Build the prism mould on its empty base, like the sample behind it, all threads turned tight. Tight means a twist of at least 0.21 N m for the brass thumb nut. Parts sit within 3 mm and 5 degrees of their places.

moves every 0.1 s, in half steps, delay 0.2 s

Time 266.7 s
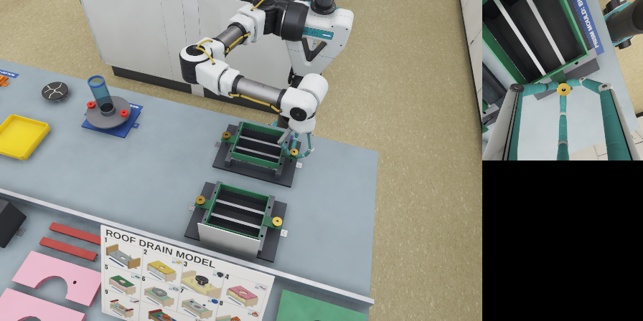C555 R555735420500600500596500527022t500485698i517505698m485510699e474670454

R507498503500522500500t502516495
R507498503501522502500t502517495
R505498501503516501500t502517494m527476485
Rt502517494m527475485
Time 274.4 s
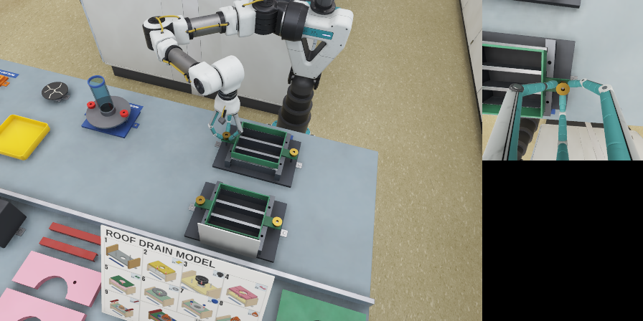C555 R496735437500600500423499564023t500482699i516509700m484509699e437678501

R501496502500534500500
R501496502498536501500t500519493i474487489m522486490
R501496502498538501500t500522492i471485487m525485489
R501496502500538500500t500524491i468484485m528483487
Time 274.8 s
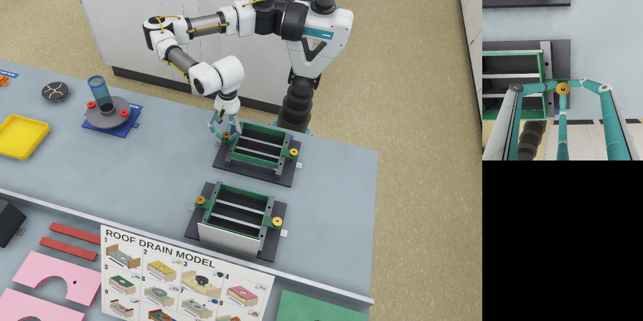C555 R496735437500600501434500575023t500482699i517508699m486509699e437678501

R501496502500538500500
R501496502500536500500
hold
R501496502500512500500
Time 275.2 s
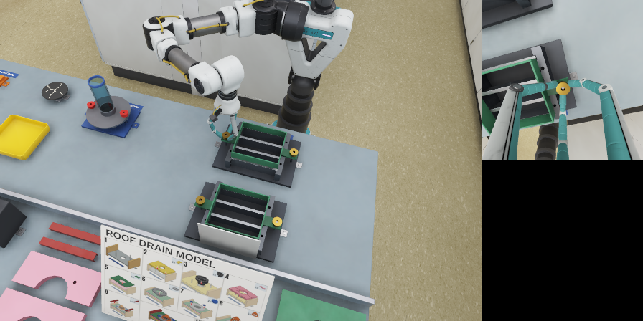C555 R496735437500600500452500588022t500483699i516508699m486509699e437678501

hold
hold
hold
R501496502498510501500
R501496502498518501500
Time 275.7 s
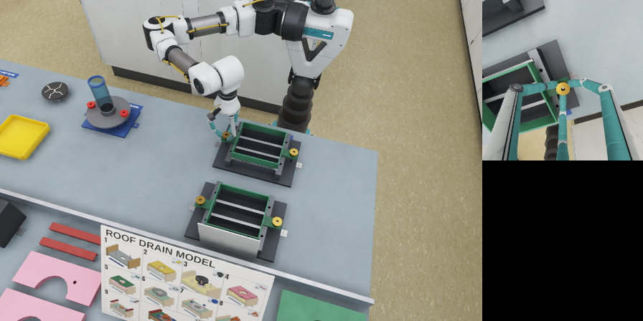C555 R496735437500600500459500591022t500483699i516508699m486509699e437678501

R501496502500524500500
R501496502500526500500i467485485m527482487
R501496502500526500500
R501496502500526500500
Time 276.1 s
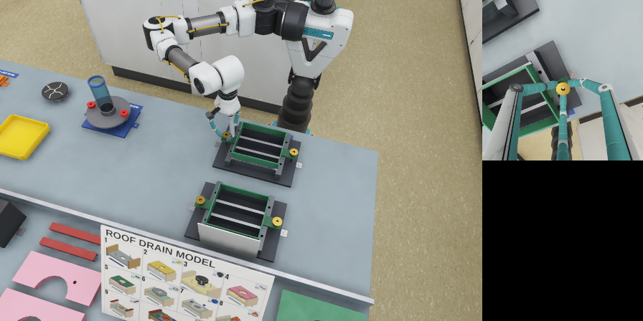C555 R496735437500600500468500595022t500483699i517508699m486509699e437678501

R501496502500526500500
R501496502500528500500i466487485m526481487e499496505
R499496503500528500500
R500496504500526500500
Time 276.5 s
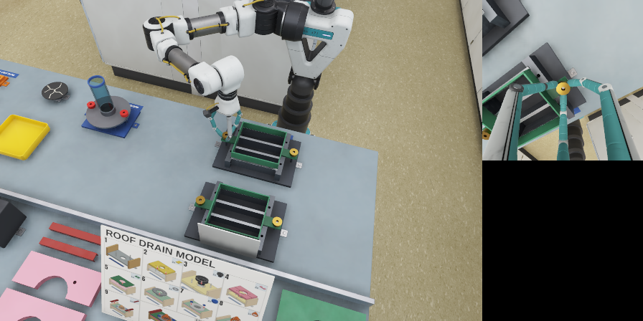C555 R496735437500600500483500599022t500483699i517507699m487510699e437678501

R502496503500518500500i465489485m525478487
hold
Ri465492485m525476486
hold
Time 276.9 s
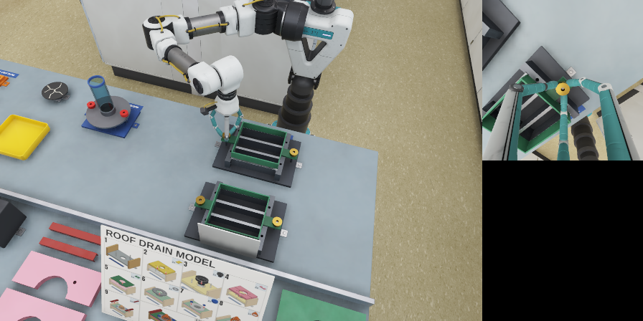C555 R496735437500600500497500600022t500483699i517505699m487511699e437678501

hold
R504496502498510501500i464493485m524475486
R504496502498518501500
R504496502500526500500i464494485m524474486
R504496502501528502500t501523492i463495486m523473486
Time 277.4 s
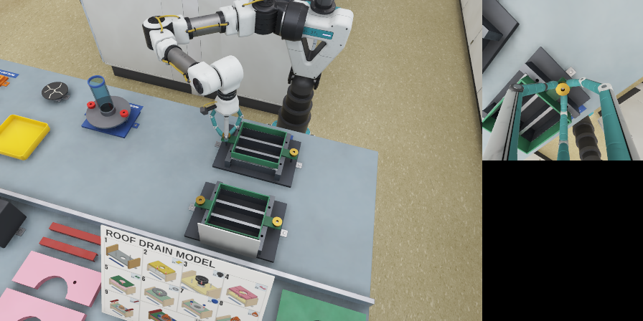C555 R496735437500600500500500600022t500483699i516505699m487511699e437678501

R504496502501528502500
R504496502500526500500t501523492i463497486m523472486
R504496502500518500500
Rt501523492i463498486m522470486
